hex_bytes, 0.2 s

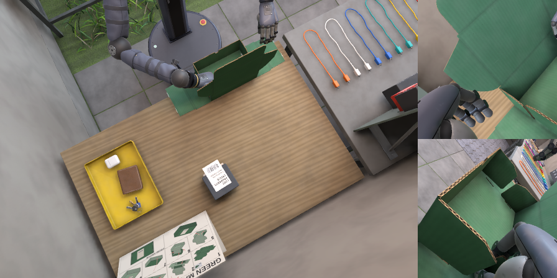R -6 1156 425, 15 98 -16, 87 -5 50, 0, tips 19 41 123, 19 54 126, 4 51 123, -12 47 120, -27 48 109. L 226 1052 623, 3 96 -28, -13 28 95, 47, tips 15 -16 124, 21 -78 125, 4 -77 125, -12 -79 122, -28 -80 109. Base. Camera 1174, 0 99 15, 100 0 0

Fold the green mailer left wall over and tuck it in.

800800800800800800FFF80080080080080080080080080080080080080080080069798186D92E7FA823838800800800800800800800800800800800800800800800800800800
